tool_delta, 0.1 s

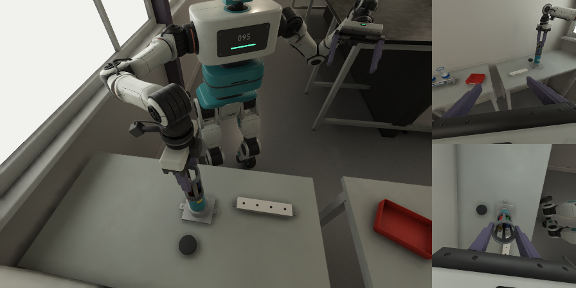R -91 480 272, 0 100 0, 20 0 98, 58. L 467 374 651, -35 42 -84, -93 -2 38, 128. Base. Camera 1487, -3 78 63, 100 4 0

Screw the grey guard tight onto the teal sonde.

R500500500500500531511 L500500500 B500500500
